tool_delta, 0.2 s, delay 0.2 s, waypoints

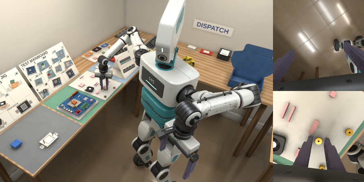R -196 1120 1361, 1 100 0, 100 -1 -9, 30. L 181 730 471, 0 100 0, -54 0 84, 128. Base. Camera 1146, 3 64 77, 100 -5 0

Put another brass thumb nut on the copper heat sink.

R500500501500500500470 L500500501 B500500500
